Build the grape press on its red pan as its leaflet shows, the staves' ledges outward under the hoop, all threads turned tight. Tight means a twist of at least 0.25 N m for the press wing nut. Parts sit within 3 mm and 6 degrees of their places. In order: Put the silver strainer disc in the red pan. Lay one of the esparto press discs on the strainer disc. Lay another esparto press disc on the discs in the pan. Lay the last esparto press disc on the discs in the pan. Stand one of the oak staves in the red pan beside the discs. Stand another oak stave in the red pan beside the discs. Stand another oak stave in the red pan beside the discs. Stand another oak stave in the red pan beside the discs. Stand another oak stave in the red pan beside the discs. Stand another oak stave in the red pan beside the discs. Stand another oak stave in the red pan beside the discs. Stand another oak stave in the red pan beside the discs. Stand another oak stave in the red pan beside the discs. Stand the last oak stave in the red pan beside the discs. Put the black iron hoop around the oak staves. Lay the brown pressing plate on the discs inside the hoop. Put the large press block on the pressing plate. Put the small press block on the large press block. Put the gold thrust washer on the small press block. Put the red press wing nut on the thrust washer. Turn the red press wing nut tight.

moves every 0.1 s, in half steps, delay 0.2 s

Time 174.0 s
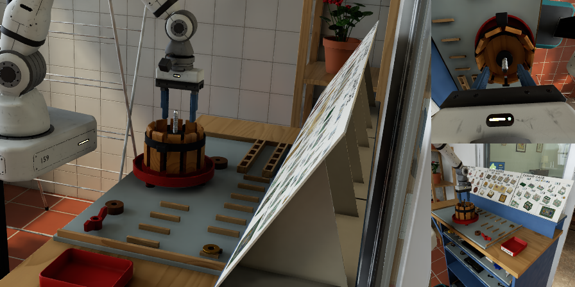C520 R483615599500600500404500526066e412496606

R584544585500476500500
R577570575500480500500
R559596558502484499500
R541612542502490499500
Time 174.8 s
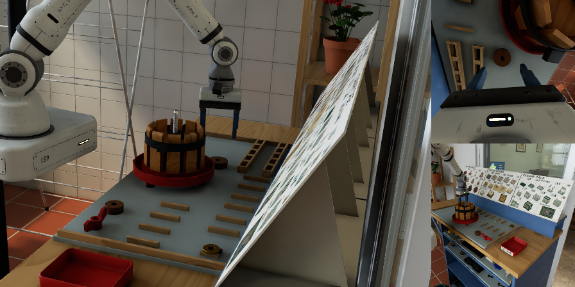C520 R508639624499600500400499503075e445516617

R500518500
hold
hold
hold
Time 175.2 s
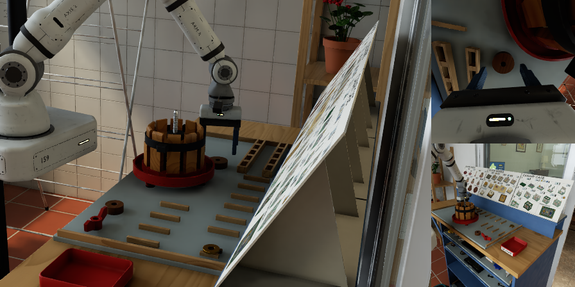C520 R508647624500600500400500503075e448518617

hold
R499508498
R500520497
R500530497
R500532497
R499528498
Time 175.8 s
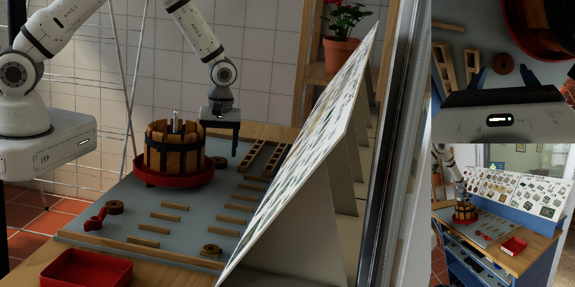C520 R508649624500600500400500504075e449519617

R499522498
R500512500
hold
hold
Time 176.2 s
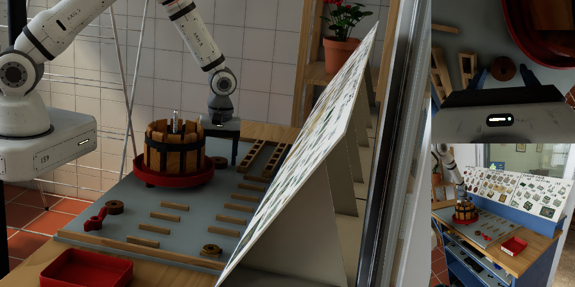C520 R508655623500600500400500504075e452523617

R500500500500500500460
R500500500500500500460
R500500500500500500460
R500500500500500500460
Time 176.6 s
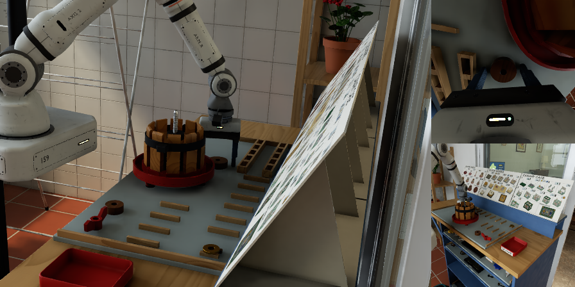C520 R509655623500600500400500504072e452523617

R500500500500500500460
R500500500500500500490
R500500500500500500490
R500500500500500500490
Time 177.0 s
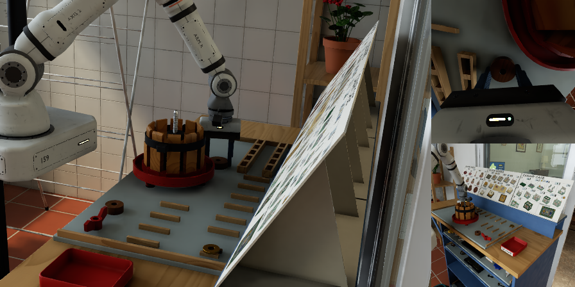C520 R509655623500600500400500504051e452523617

R500500500500500500490
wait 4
R499500498500500500523
hold
hold
hold
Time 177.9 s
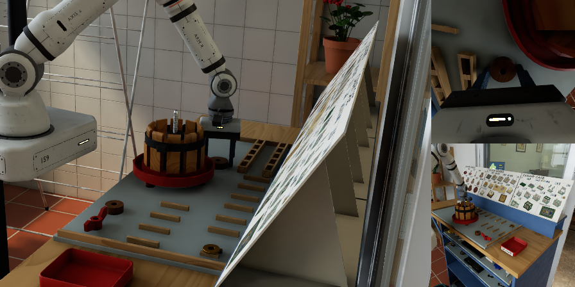C520 R509655623500600500400500504069e452523617

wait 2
R498494501
R498484501
R500466500
R500450500
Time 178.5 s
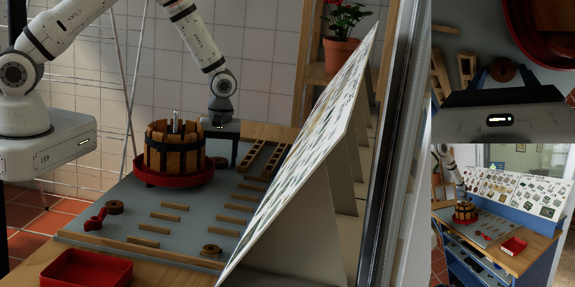C520 R508655623500600500400500504074e452523617

R500450500
R498468501
R500490500
R500510500
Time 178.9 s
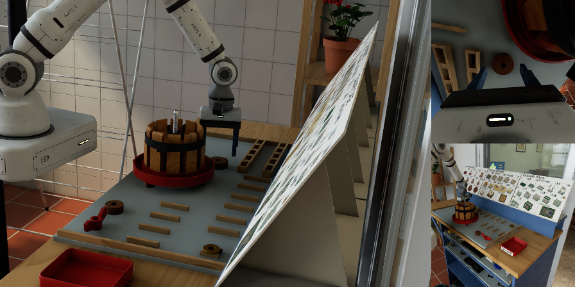C520 R508646623500600500400500504074e447518616

R500516500
hold
R500502500
hold
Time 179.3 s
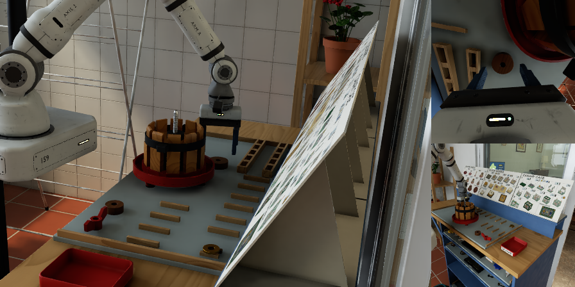C520 R508647623500600500400500504074e448518616

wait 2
R500508500
R502518499
R502528499
R502532499
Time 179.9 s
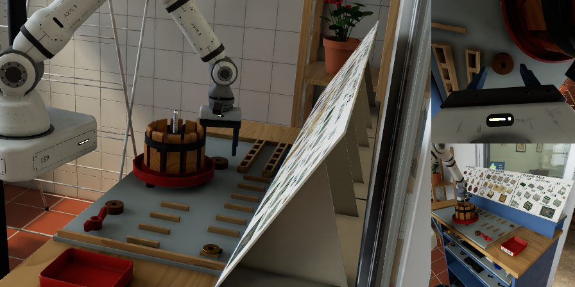C520 R508648623500600500400500504074e449519617

R502528499
R502522499
hold
hold
